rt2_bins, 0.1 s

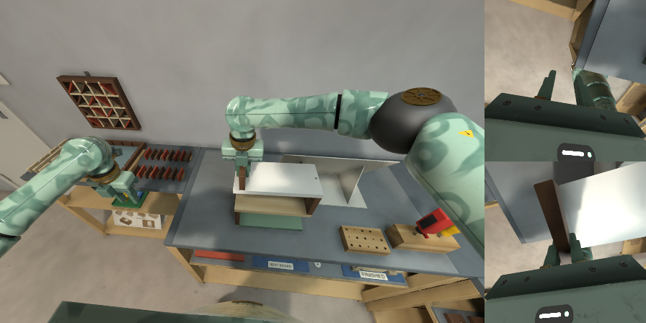R 464 34 312, 1 -1 -100, 1 -100 1, 17. L 384 404 237, 1 0 -100, 0 -100 0, 36. Base. Head 5 46. Camera 104 7 732, 70 6 -72, 8 -100 0

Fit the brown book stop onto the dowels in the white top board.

0 128 128 127 128 128 128 255 128 128 128 128 128 128 172 128 128 128 128 128
